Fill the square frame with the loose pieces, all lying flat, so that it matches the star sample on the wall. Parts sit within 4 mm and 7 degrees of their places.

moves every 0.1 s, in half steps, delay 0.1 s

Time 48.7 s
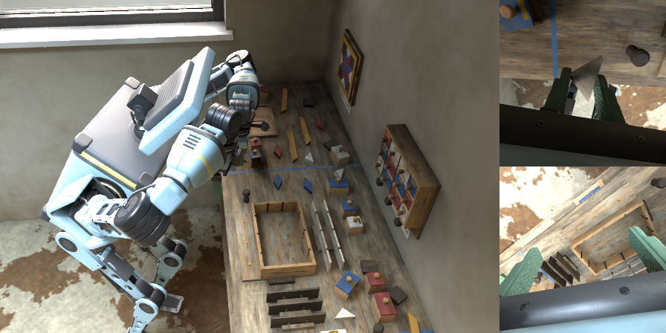C542 R488723486500600500527500596110e445695428 L498770565503600500493500400030e495722642

L529496589504538494500e449534569
L521500592504538494500
L509502594504536494500
L500500592504536492500
L496500592504538494500
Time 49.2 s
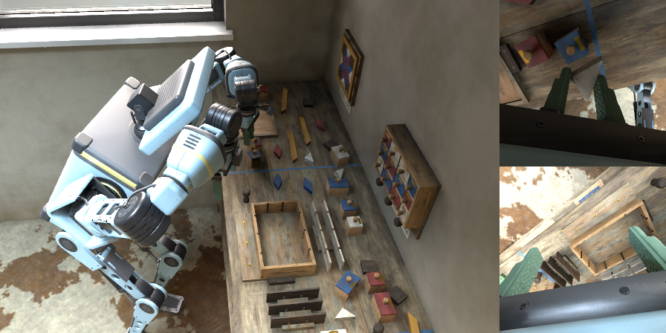C542 R488723487500600500527500596110e445695428 L505767588508600501460504409030e480730661

L494500592506538494500
L488502594506538494500
L486500593506536494500
L483500590507536496500
L481500590507536496500e414540526
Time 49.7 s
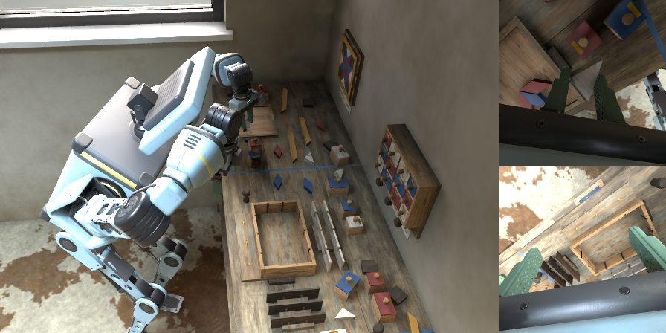C542 R488723487500600500527500596110e445695428 L503767614515599501431511428030e456741675

L478500589509538495500
L474500588509538495500
L467500586509536495500e408538507
L463504581509536495500e399518501
L459516576509536495500e389502494
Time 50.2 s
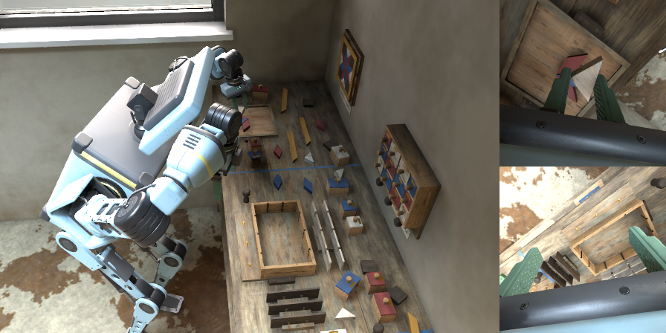C542 R488723487500600500527500596110e445695428 L496767638520598502412519456030e432752679

L461532569509536495500e384504487
Re503504501 L474558548509532495500e408516481
L487576523507528496500e435520481
L496576508506516498500
L500558500
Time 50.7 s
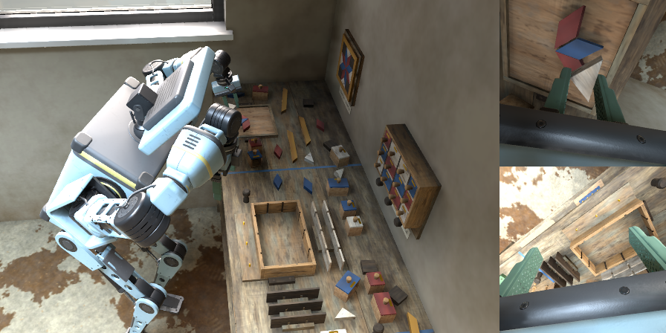C542 R488723487500600500527500596110e445695428 L488779653524597503404525486030e407755675

L499532498
hold
L500500500
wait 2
L500506500
L500512500499500498500
